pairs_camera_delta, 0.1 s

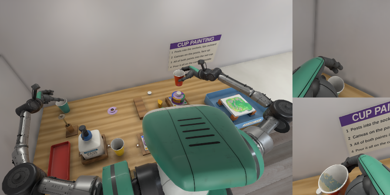R 215 -135 998, -77 38 51, 8 -73 68, 53, tips 15 11 124, 24 80 126, 6 78 125, -10 43 55, -22 42 51. L -527 -7 912, 45 -1 89, 82 40 -41, 87, tips 15 5 124, 24 -98 126, 7 -98 125, -10 -41 66, -22 -39 60. Base. Camera 848, -3 -69 -72

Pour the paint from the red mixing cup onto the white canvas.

R: position x=-52 y=+13 z=-9 rotation rx=+0.0 ry=-2.9 rz=-1.4 grip=-15 thumb thumb_x=+1 thumb_y=+9 thumb_z=-1 index index_x=-1 index_y=-4 index_z=-1 middle middle_x=+0 middle_y=-4 middle_z=-1 ring ring_x=+0 ring_y=+0 ring_z=+0 little little_x=+0 little_y=+0 little_z=+0 | L: position x=+0 y=+0 z=+0 grip=+1 thumb thumb_x=+0 thumb_y=+0 thumb_z=+0 index index_x=+0 index_y=+1 index_z=+0 middle middle_x=+0 middle_y=+0 middle_z=+0 ring ring_x=+0 ring_y=+0 ring_z=-1 little little_x=+0 little_y=+0 little_z=+0 | base forward=+0 left=+0 turn_left=+0.0
